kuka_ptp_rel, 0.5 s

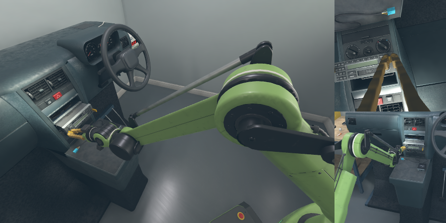R joints -42 54 132 8 22 -9, 835 740 148, 65 66 -38, -72 70 0, 3. Torso joints 250. Camera 233 490 738, 65 -28 -70, -40 -92 0

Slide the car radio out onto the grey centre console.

PTP_REL {A1 0.06, A2 -0.08, A3 0.16, A4 0.20, A5 -0.05, A6 -0.13}
GRIP(15.8)
